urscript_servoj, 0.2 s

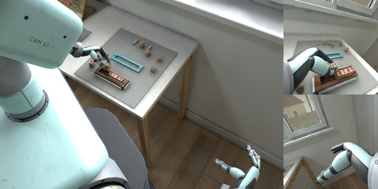R joints -10 55 -15 124 60 -17 64, 388 -209 164, 24 87 -43, 97 -23 6, 81, tips 13 -10 103, 18 89 104, 3 90 105. L joints -35 77 -13 111 7 12 112, 280 382 69, 21 -76 -61, -91 -37 15, 5, tips 13 -27 104, 13 -52 106, 5 -38 53. Torso joints 288. Base. Camera 85 -278 832, 26 49 -84, 84 -55 -6
servoj([-0.1744, 0.9557, -0.2690, 2.1611, 1.0531, -0.2901, 1.1101]) # right
rq_move(0) # right
set_thumb([0.013, -0.010, 0.103]) # right
set_index([0.018, 0.089, 0.104]) # right
set_middle([0.003, 0.090, 0.105]) # right
servoj([-0.6073, 1.3410, -0.2213, 1.9344, 0.1267, 0.2040, 1.9609]) # left
rq_move(240) # left
set_thumb([0.013, -0.027, 0.104]) # left
set_index([0.013, -0.052, 0.106]) # left
set_middle([0.005, -0.038, 0.053]) # left
set_torso([0.288])
set_base([0.000, 0.000, 0.0000])

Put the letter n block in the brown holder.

servoj([-0.1736, 0.9550, -0.2691, 2.1607, 1.0529, -0.2912, 1.1107]) # right
servoj([-0.6082, 1.3079, -0.2412, 1.9264, 0.1185, 0.2031, 1.9421]) # left
rq_move(255) # left
set_thumb([0.014, -0.035, 0.102]) # left
set_index([0.014, -0.044, 0.103]) # left
set_base([0.000, 0.000, -0.0003])
